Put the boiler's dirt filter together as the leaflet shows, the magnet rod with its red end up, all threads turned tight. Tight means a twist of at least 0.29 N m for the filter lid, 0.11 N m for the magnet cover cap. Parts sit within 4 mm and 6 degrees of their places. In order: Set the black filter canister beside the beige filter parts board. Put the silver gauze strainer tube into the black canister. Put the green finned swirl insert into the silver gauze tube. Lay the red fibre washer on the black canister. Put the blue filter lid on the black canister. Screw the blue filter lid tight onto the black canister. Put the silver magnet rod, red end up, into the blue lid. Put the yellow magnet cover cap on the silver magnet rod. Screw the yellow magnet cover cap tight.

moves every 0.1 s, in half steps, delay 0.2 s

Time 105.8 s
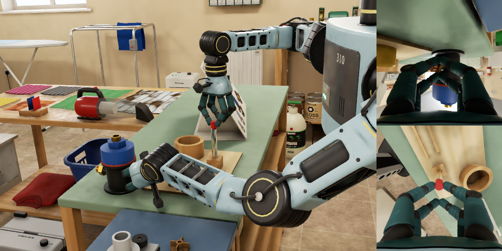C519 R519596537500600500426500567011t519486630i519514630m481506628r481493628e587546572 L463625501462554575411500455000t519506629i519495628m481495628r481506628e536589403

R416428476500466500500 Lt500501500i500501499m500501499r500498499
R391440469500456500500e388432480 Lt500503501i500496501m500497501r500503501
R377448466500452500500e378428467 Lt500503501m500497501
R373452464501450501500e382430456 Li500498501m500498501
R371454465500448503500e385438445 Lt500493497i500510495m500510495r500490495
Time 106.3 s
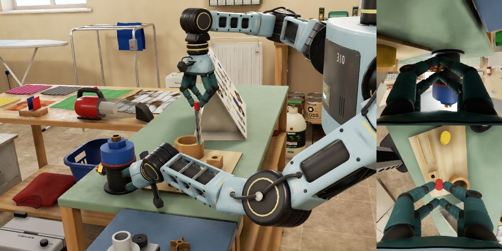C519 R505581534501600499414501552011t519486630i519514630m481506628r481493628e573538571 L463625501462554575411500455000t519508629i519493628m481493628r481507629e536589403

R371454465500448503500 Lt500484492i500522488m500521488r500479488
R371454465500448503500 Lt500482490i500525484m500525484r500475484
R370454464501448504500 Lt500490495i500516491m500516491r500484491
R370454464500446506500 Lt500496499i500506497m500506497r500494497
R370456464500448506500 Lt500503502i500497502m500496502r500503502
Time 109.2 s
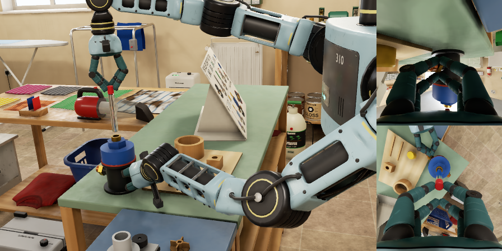C519 R448564520501600500403500476011t519486630i519514630m481506628r481493628e523524526 L463625501462554575411500455000t519506628i519494628m481494628r481506628e536589403

Lt500499500i500503499m500503499r500497499
Lt500503502i500496502m500497502r500503502
Lm500497501r500503501
R506500495
R506502495 Lt500493497i500509496m500509496r500491495
R506506495 Lt500485492i500521488m500520489r500479488
R504508496 Lt500482490i500525484m500525485r500475484
R504514496 Lt500489494i500517490m500516490r500483490
R504516496 Lt500496498i500507496m500507496r500493496
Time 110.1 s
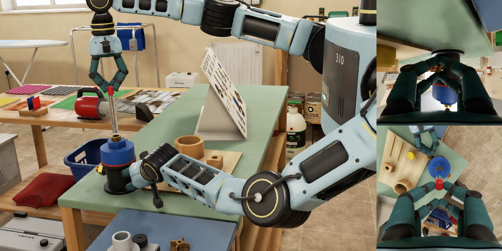C519 R448565520501600500403500476011t519486630i519514630m481506628r481493628e523524527 L463625501462554575411500455000t519506629i519495628m481494628r481506628e536589403

R506516497 Lt500503501i500497501m500497501r500503501
R506514497e501500501 Li500497501m500496501r500504501
Lt500502501
Lt500498499i500502499m500503499r500497499
Lt500489494i500515492m500515492r500484492
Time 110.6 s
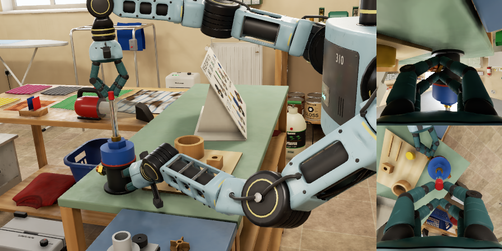C519 R448568519501600500403501476011t519486630i519514630m481506628r481493628e523525528 L463625501462554575411500455000t519508629i519493628m481492628r481508629e536589403

Lt500482490i500525484m500526485r500474484
Lt500485492i500522487m500521487r500478487
Lt500492497i500512494m500512494r500488494
Lt500499500i500502499m500502499r500498499
Lt500503502i500497502m500496502r500503502
Li500497501r500503501
Lm500498501
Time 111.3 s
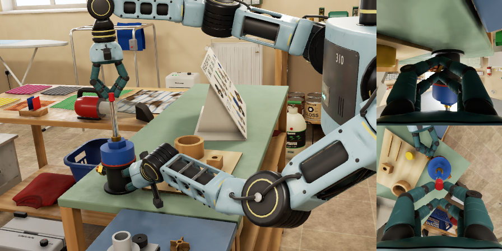C519 R448569519500600500403500476011t519486630i519514630m481506628r481493628e523524528 L463625501462554575411500455000t519507629i519493628m481493628r481507629e536589403

Lt500496498i500505498m500505498r500495498
R504500499 Lt500488494i500517491m500516491r500483491
R504508499 Lt500481489i500526483m500526483r500474483
R504518499 Lt500485492i500522487m500521487r500479487
R503538497 Lt500492496i500512494m500512494r500488494
R503556497 Lt500499500i500503499m500502499r500498499
R503570497 Lt500502501i500497501m500497501r500503501
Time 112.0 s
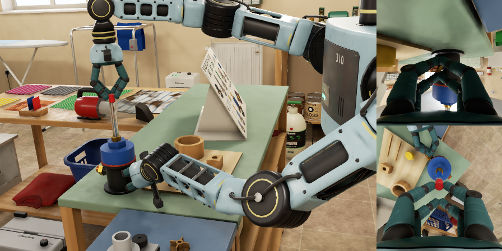C519 R448570520501600500403500476011t519486630i519514630m481506628r481493628e524525529 L463625501462554575411500455000t519505629i519495628m481495628r481505628e536589403

R504576499 Lt500502501m500497501r500503501
R504576499
R504574499 Lt500498499i500503499m500503499r500497499
R504564499 Lt500489494i500515492m500515492r500485492
R504548499 Lt500482490i500525484m500525485r500475484
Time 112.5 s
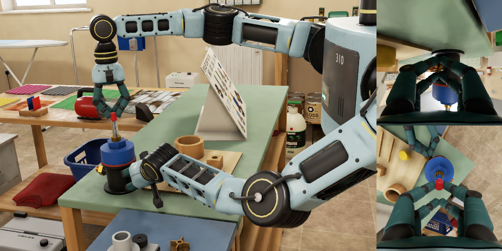C519 R448584520501600500403501476011t519486630i519514630m481506628r481493628e523531532 L463625501462554575411500455000t519508630i519492629m481492629r481508629e536589403

R504532499 Lt500485491i500522486m500522487r500478486
R506518497t500506498i500491496m500496498r500504498 Lt500492496i500513493m500512494r500488493
R504508496t500502499i500496499m500498499r500502499 Lt500499500i500503499m500502499r500497499
Rt500499500i500501500m500501500r500499500 Lt500503501i500497501m500497501r500503501
R503498497t500497500i500503500m500503500r500497500 Li500497501m500497501r500503501
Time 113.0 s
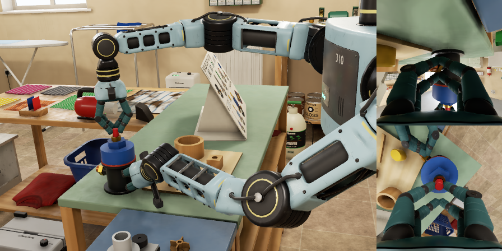C519 R448594520501600500403501476011t519486630i519514630m481506628r481493628e523535533 L463625501462554575411500455000t519505628i519495628m481495628r481505628e536589403

Rt500496500i500504500m500504500r500496500
Lt500493497i500509496m500509496r500491496
Rm500507501r500494501 Lt500485493i500521489m500520489r500479489
R503486497i500502500m500508502r500493502 Lt500482490i500525484m500525484r500475484
R506472497t500495500i500505500m500511502r500489502 Lt500489494i500517490m500516490r500483490
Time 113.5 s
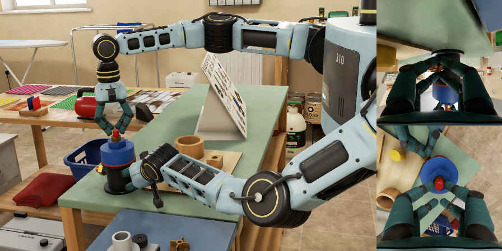C519 R448594520500600500403500476019t519482630i519518631m481510628r481490628e523535533 L463625501462554575411500455000t519507629i519493628m481493628r481507628e536589403

R514458495500496500500t500494501i500506500m500511502r500489502e507476505 Lt500496498i500508496m500507496r500493496
R529454493500490500500 Lt500503501i500498501m500497501r500503501
R552470488500480500500t500497501m500505501r500495501 Li500497501m500497501r500503501
R574496484500470500500i500502500 Lt500502501m500497501r500503501
R593524481500462500500t500499500 Lt500498500i500503499m500502499r500498499
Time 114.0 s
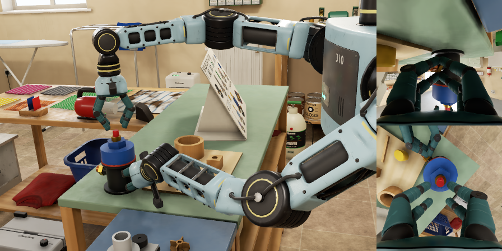C519 R449589519500600500403500474030t519476631i519523631m481522631r481478630e525532535 L463625501462554575411500455000t519506629i519494628m481494628r481506628e536589403

R603546477500458500500m500501500 Lt500490495i500515492m500515492r500485492
R606564474499456499500e553516565 Lt500482490i500525484m500525485r500475485
R606576474499454499500e546520553 Lt500485491i500522486m500521487r500479487
R605584475500454497500 Lt500492496i500512494m500511494r500488494
R602586475500456497500 Lt500499500i500502499m500502499r500498499
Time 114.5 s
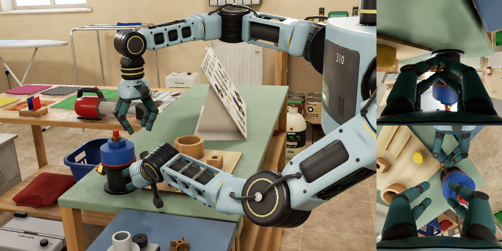C519 R466594516499600501413499451033t519475631i519525631m481525631r481476631e535532549 L463625501462554575411500455000t519505628i519495628m481495627r481505628e536589403

R587590480500464497500 Lt500503502i500497502m500496502r500504502
R567590485499472499500 Li500497501
R544580489
R523562493499490499500 Lt500493497i500509496m500509496r500491496
R510538496 Lt500485492i500521488m500520488r500479488
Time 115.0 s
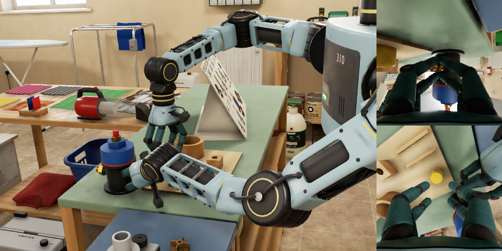C519 R484611512500600501430500429033t519475631i519525631m481525631r481476631e542537557 L463625501462554575411500455000t519508630i519492629m481492629r481508629e536589403

R506518497 Lt500482490i500525484m500525484r500475484
Lt500489494i500517490m500516491r500484490
Lt500496498i500508497m500507497r500493497
Lt500502501i500498501m500497502r500503501
Lt500503501i500497501m500496501r500504501
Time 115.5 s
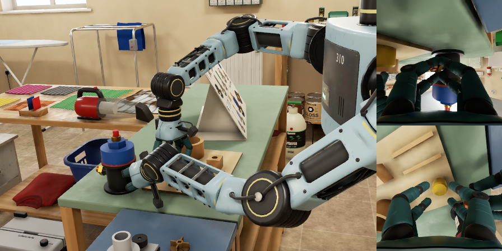C519 R487620511500600500433500426034t519475631i519525631m481525631r481476631e542540557 L463625501462554575411500455000t519505629i519495628m481495627r481505628e536589403

Lm500497501
Lt500498499i500502499m500503499r500497499
R499498499 Lt500489494i500515492m500515492r500484492
Lt500482490i500525484m500525484r500474484
Lt500485492i500522487m500521487r500478487
Lt500492497i500512494m500512494r500488494
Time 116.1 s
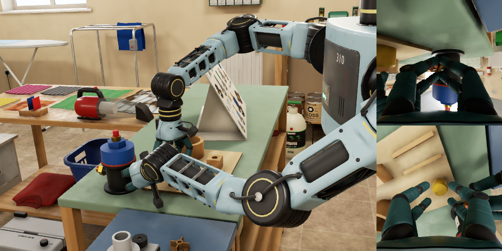C519 R487620511500600500433500426034t519475631i519525631m481525631r481476631e542540557 L463625501462554575411500455000t519506629i519494628m481494628r481506628e536589403

Lt500499500i500502499m500502499r500498499
Lt500503501i500497501m500497501r500503501
Li500497501m500497501r500503501
R501498499
Lt500498500i500503500m500502500r500498500
Lt500489495i500515493m500514493r500486493
Lt500482491i500525485m500525486r500476485
Lt500484491m500523486
Lt500491496i500514492m500513493r500487493
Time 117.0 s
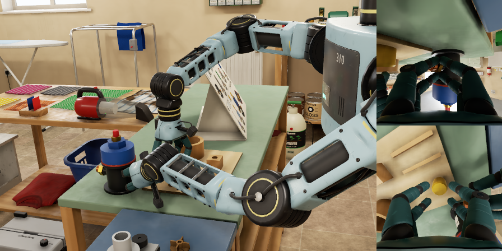C519 R486620511500600500433500426034t519475631i519525631m481525631r481476631e542540557 L463625501462554575411500455000t519506629i519494628m481493628r481506628e536589403

R503500497 Lt500498499i500504498m500503498r500496498
R501510499 Lt500502501i500498501m500497501r500503501
R501520499 Lt500502501i500498501m500497501
R501534499e488506489
R500540497t500501500i500499500m500499500r500501500 Li500501499m500501500r500499500
R502534496t500506498i500493498m500492498r500508498 Lt500492495i500512493m500513494r500487494
R503524497t500507500i500494500m500493500r500507500 Lt500484490i500523485m500523486r500476486
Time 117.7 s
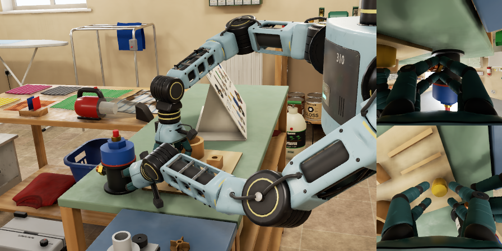C519 R486623511500600500433500426034t519475631i519525631m481525631r481476631e542541557 L463625501462554575411500455000t519508630i519493629m481492629r481508629e536589403

Rt500511500i500489500m500490500r500510500 Lt500484490i500523485m500523485r500476485
Rt500503499i500495499m500495499r500505499 Lt500491495i500514492m500514492r500486492
R501500499t500509497i500486496m500486495r500514495 Lt500498500i500504498m500504498r500496498
Rt500513494i500479491m500479490r500521490 Lt500503502i500497502m500497501r500503501
Ri500480491m500479491 Lr500503501
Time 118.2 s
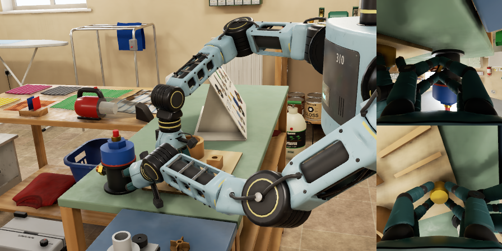C519 R486628511500600500433500426017t519484631i519517631m481517631r481484631e540542556 L463625501462554575411500455000t519505628i519495627m481495628r481505628e536589403

R503498497500502500500m500481491 Li500497501m500498501
R503498497m500482492r500520491 Lt500495498i500507497m500507497r500493497
R503494497 Lt500487493i500519489m500518490r500481490
R501486499 Lt500482489i500525483m500525484r500475483
R501470499 Lt500487493i500519489m500518489r500481489
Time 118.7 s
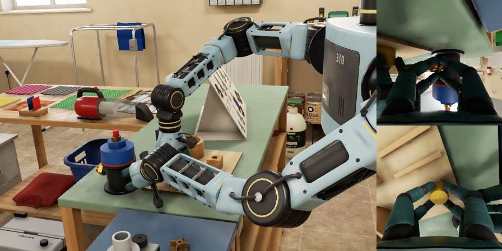C519 R486628511500600500432500426012t519486629i519515630m481513629r481486630e540542556 L463625501462554575411500455000t519507630i519493629m481493629r481507629e536589403

R501444499 Lt500494497i500509495m500509495r500491495
R496422498501498501500 Lt500501501i500499501m500499501r500501501
R484408501501492501500 Lt500503501i500497501m500497501r500504501
R467402500500486500500 Li500497501m500497501
R445400504500476500500e477466478 Lt500501500i500499500m500499500r500501500
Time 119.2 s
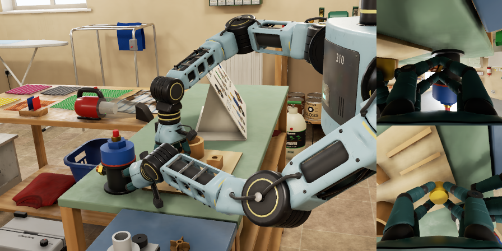C519 R486621511500600500432500426012t519486629i519515630m481513629r481486630e542540557 L463625501462554575411500455000t519506629i519494628m481494628r481506628e536589403

R426400505500468500500 Lt500491496i500513494m500512494r500487494
R413400506500462500500 Lt500483491i500524486m500523486r500476486
R408400505500460500500 Lt500483491i500524485m500524485r500476485
R405406505500460500500 Lt500491495i500514492m500514492r500486492
R405416505501460501500 Lt500498499i500504498m500504498r500496498
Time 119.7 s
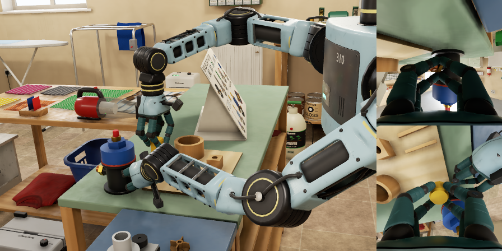C519 R474601513500600500445500416012t519486629i519515630m481513629r481486630e538534553 L463625501462554575411500455000t519506629i519495628m481494628r481505628e536589403

R406436507501460501500 Lt500503501i500497501m500497501r500504501
R413458506503462503500 Li500497501m500497501
R433480504501470501500
R456494502501480501500 Lt500495498i500507497m500506497r500493497
R477500502 Lt500487494i500519490m500518491r500481490
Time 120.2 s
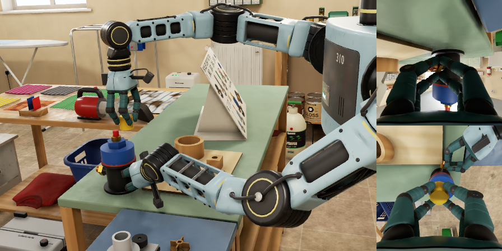C519 R455586515501600499471500404012t519486629i519515630m481513629r481486630e527531539 L463625501462554575411500455000t519508629i519493628m481492628r481508629e536589403

R492500500503496503500 Lt500482490i500525484m500525485r500474484
Lt500487493i500518489m500519490r500481489
R503500497 Lt500494497i500509495m500509496r500491496
Lt500501501i500499501m500499501r500501501
Lt500503501i500497501m500497501r500503501
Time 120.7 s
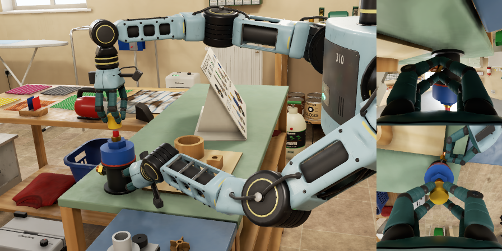C519 R449585515501600500480500402012t519486629i519515630m481513629r481486630e523532532 L463625501462554575411500455000t519505628i519495628m481495627r481505628e536589403

Li500497501m500497501r500503501
hold
Lt500492497i500511495m500510495r500489495
Lt500484492i500522487m500521487r500478487
Lt500482490i500525484m500525484r500475484
Lt500489495i500516491m500516492r500484491
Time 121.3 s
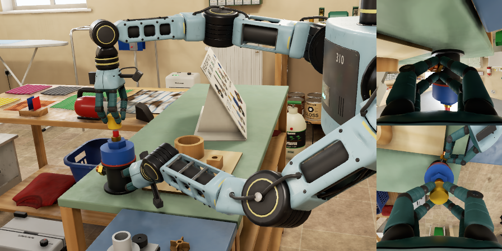C519 R449585515500600500480500402012t519486629i519515630m481513629r481486630e524532533 L463625501462554575411500455000t519507629i519493628m481493628r481507629e536589403

Rt499510496i501481491m501483492r501520490 Lt500496499i500507497m500506498r500494497
Lt500503501i500497501m500497501r500503501
Lm500497501r500503501
R503500497
R501504499 Lt500497499i500504498m500503498r500496498
R501510499 Lt500489495i500516492m500516492r500484492
R501518499 Lt500482490i500526484m500525484r500475484
R503526497e499506496 Lt500486492i500521487m500520488r500480488
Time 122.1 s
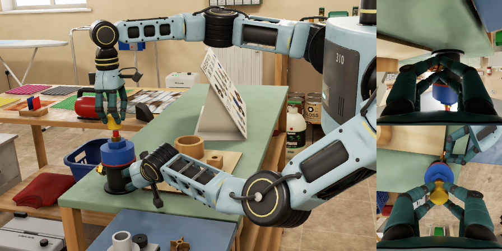C519 R449586515500600500480500402012t519486629i519514630m481513629r481486630e524532533 L463625501462554575411500455000t519507629i519493628m481493628r481507628e536589403

R504530499 Lt500493496i500511494m500511494r500490494
R504530499 Lt500499500i500501500m500501500r500499500
R504528499 Lt500503502i500497502m500496502r500504502
R503522497 Lt500502501i500497501
R503514497499506501500
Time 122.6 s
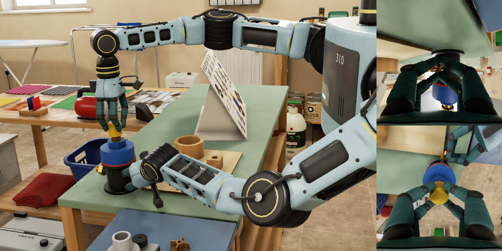C519 R449591515500600500480501402012t519486629i519514630m481513629r481486630e523533533 L463625501462554575411500455000t519507629i519494628m481494628r481506628e536589403

R503506497499542501500 Lt500492496i500510495m500510495r500490495
R501504499500584500500 Lt500484492i500522487m500522487r500478487
R501506499500618500500 Lt500482490i500525484m500525484r500475484
R501504499500634500500e496498493 Lt500490494i500516490m500515491r500485491
R501504499500640500500 Lt500497498i500507496m500506497r500494497
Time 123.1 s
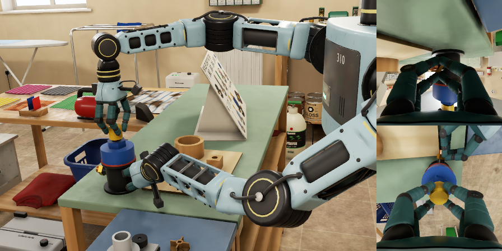C519 R449593515500600500455500411012t519486629i519514629m481513629r481486629e523534533 L463625501462554575411500455000t519505629i519495628m481495628r481505628e536589403

R503504497499640499500 Lt500503501i500497501m500496501r500504501
R503504497499640499500
R503504497499642499500e497498494 Lt500502501m500497501
R503504497500642500500 Lt500498499i500504498m500504498r500496498
R503504497500642500500 Lt500489495i500516492m500516492r500483492
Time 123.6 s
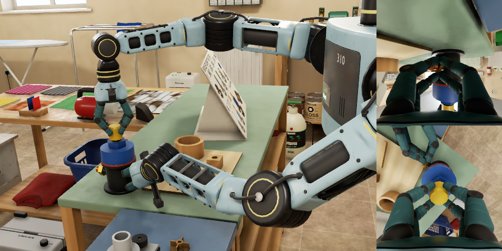C519 R449593515500600500401500486012t519486629i519514629m481513629r481486629e523534532 L463625501462554575411500455000t519508629i519492629m481492628r481508629e536589403

R503504497500640500500e495496494 Lt500482490i500526484m500526484r500474484
R501504499500640500500i501481491m501483492r501520491 Lt500486492i500520487m500520488r500480488
R501504499500640500500 Lt500493497i500511495m500511495r500489495
R501504499500642500500 Lt500499500i500501500m500501500r500499500
R501504499500642500500e496496493 Lt500503502i500497502m500497502r500504502
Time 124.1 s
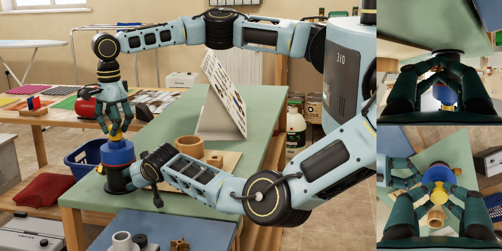C519 R449593515500600500433500574012t519486629i519514629m481513629r481486629e523533532 L463625501462554575411500455000t519505628i519495627m481495627r481505627e536589403

R501504499500642500500 Lt500502501i500497501m500497501r500503501
R500504497500642500500
R500504497500642500500 Lt500492496i500510495m500510495r500490495
R501504499500640500500i501481491m501482492r501520491e499492493 Lt500484492i500522487m500522488r500478487
R501504499500634500500i501481491m501482492r501520491 Lt500482490i500525484m500525485r500475484
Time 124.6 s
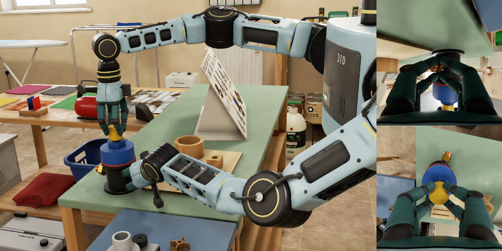C519 R449593515500600500524500597012t519486629i519514629m481513629r481486630e523532532 L463625501462554575411500455000t519508630i519492629m481491629r481508629e536589403

R501504499500598500500i501481491m501482492r501520491 Lt500490494i500516490m500516491r500484491
Ri501481491m501482492r501520491 Lt500497498i500507496m500506497r500494497
Ri501481491m501482492r501520491 Lt500503501i500497501m500496501r500503501
R501504499500508500500i501481491m501482492r501520491 Lm500496501r500503501
Ri501481491m501482492r501520491 Lt500502501m500497501
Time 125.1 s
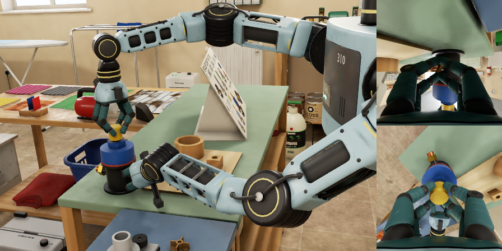C519 R449593515500600500581500559012t519486629i519514629m481513629r481486630e523530532 L463625501462554575411500455000t519506629i519494628m481494628r481506628e536589404

Ri501481491m501482492r501520491 Lt500498499i500504498m500504498r500496498
Ri501481491m501482492r501520491 Lt500489495i500516492m500517492r500484492
Ri501481491m501482492r501520491 Lt500482490i500526484m500526484r500474484
Ri501481491m501482492r501520491 Lt500484491i500522486m500522486r500478486
Rt499509497i501482492m501484493r501518492 Lt500491496i500513493m500512494r500487493
Rt500504499i501492497m501493497r501508497 Lt500498500i500503499m500503499r500497499
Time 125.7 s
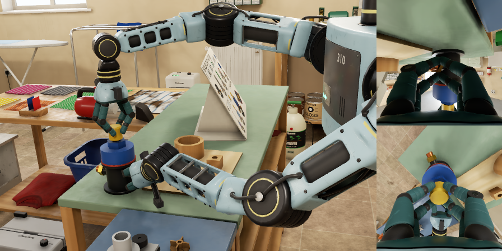C519 R449593515500600500582500557013t519485630i519515629m481514630r481485630e523530532 L463625501462554575411500455000t519507629i519494628m481494628r481506628e536589404

Rt500499500i500501500m500501500r500499500 Lt500503502i500496502m500496502r500503502
Rt500498500i500503500m500502500r500497500 Lt500502501r500503501
Rt500496500i500504500m500504500r500496500
R501504499500468500500t500493501i500506501m500507501r500494501 Lt500495498i500507497m500507497r500493497
R501500499500424500500t500492501i500507501m500508501r500493501 Lt500487493i500519489m500519490r500482490
R503498497500384500500t500495501i500505501m500508501 Lt500482490i500526483m500526484r500475484
R503498497500364500500m500505501e496508493 Lt500487493i500519488m500519489r500481489
R504498499501358501500m500501500 Lt500494497i500509495m500509495r500491495
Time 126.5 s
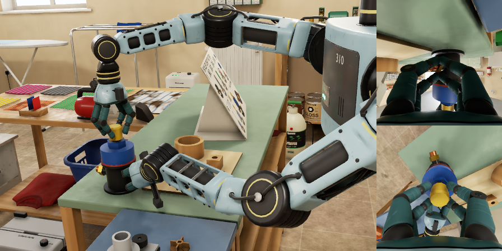C519 R448594515500600500567500574028t519477631i519522630m481522630r481478631e523531532 L463625501462554575411500455000t519506629i519495628m481494628r481505628e536589403

R503498497501356501500 Lt500501500i500499500m500499500r500501500
R503498497500354500500m500499500 Lt500503501i500497501m500497501r500503501
R503498497500354500500e495510494 Lm500497501
R503498500500354500500 Lt500501500i500500501m500499500r500500501
R504498499500354500500 Lt500491496i500513494m500512494r500487494
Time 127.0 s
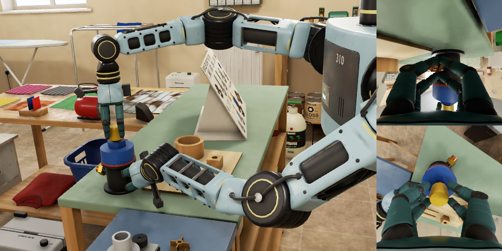C519 R448594515500600500474500597031t519476631i519523631m481524631r481476631e523532532 L463625501462554575411500455000t519508629i519493628m481492629r481507629e536589403

R504498499500354500500e499504496 Lt500483491i500524486m500523486r500477486
R503498497500354500500 Lt500483491i500524484m500524485r500477485
R503498497500354500500 Lt500491495i500514491m500514492r500486492
R503500497500354500500 Lt500498499i500504498m500504498r500496498
R503500497500354500500 Lt500503501i500497501m500497501r500504501
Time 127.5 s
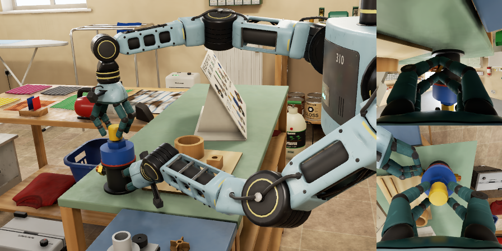C519 R448594515500600500404500529031t519476631i519523631m481524631r481476631e523533532 L463625501462554575411500455000t519505628i519495628m481495628r481505628e536589403

R503498500500354500500e497504494 Li500497501m500497501
R504498499500354500500
R504498499500354500500 Lt500495498i500507497m500506497r500493497
R503498497500354500500 Lt500486494i500519490m500518490r500481490
R503498497500356500500e497506494 Lt500482490i500525483m500525484r500474484
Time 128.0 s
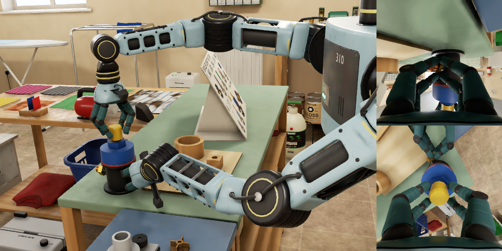C519 R448594515500600500426500433031t519476631i519523631m481524631r481476631e523534532 L463625501462554575411500455000t519508629i519492629m481492629r481508629e536589403

R503498497499356501500 Lt500487493i500519488m500519489r500481489
R503498497500354503500 Lt500494497i500510495m500509496r500491496
R503498497501354501500 Lt500501501i500499501m500499501r500501501
R503498497501354501500e497504494 Lt500503501i500497501m500497501r500504501
R503498497501354501500 Lm500497501r500503501
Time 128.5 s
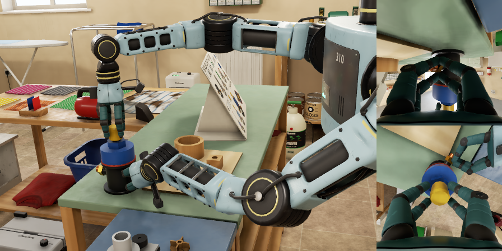C519 R448594515500600500518500402031t519476631i519523631m481524631r481476631e523535533 L463625501462554575411500455000t519506629i519495628m481494628r481505628e536589403

R501498499501354501500 Lt500501500i500500499m500499500r500501500
R503498497500354500500e500504494 Lt500491496i500513494m500513494r500487494
R504500499500356500500 Lt500483491i500523486m500524486r500476486
R504498499500386500500 Lt500483490i500523485m500524485r500476485
R503498497501430501500 Lt500491495i500514492m500514492r500486492
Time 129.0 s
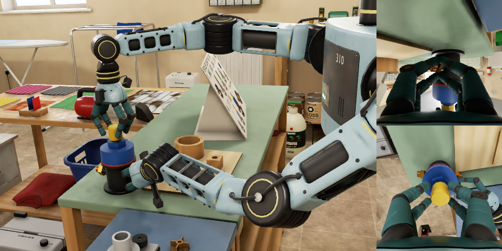C519 R448594515500600500593500464031t519476631i519523631m481524631r481476631e523536533 L463625501462554575411500455000t519506629i519495628m481494628r481506628e536589403

Lt500498499i500504498m500504498r500496498
R503498497 Lt500503502i500497502m500496502r500503502
R503498497500498500500 Lr500503501
hold
Lt500495498i500507497m500507497r500493497
